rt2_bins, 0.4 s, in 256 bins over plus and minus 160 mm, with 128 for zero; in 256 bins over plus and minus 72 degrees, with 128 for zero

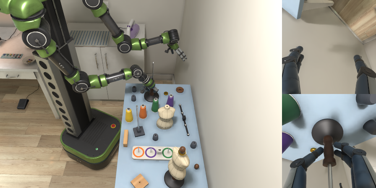R 493 198 855, 3 40 -92, -99 11 2, 26, tips 0 -22 146, 12 21 147, -12 20 147. L 545 576 917, 41 24 -88, -83 51 -24, 126, tips 0 75 145, 12 -74 147, -12 -74 147. Base. Camera 911 -794 1977, -31 60 -74, 89 45 0

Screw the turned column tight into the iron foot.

0 129 128 128 128 128 149 248 128 134 126 128 123 126 128 123 126 128 128 128 128 128 128 0 128 128 128 128 128 128 128 128 128 128 128 128
